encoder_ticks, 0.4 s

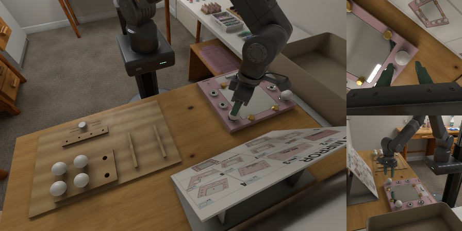R joints -26 50 75 0 55 165, 598 187 106, 0 0 -100, 66 -75 0, 48. Torso joints 464. Base. Camera 858 -136 553, -56 19 -81, 36 93 -3
1754,2619,2901,2046,2672,3923,48,464,0,0,2048

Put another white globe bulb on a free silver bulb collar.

1861,2549,2955,2046,2686,3527,48,464,0,0,2048
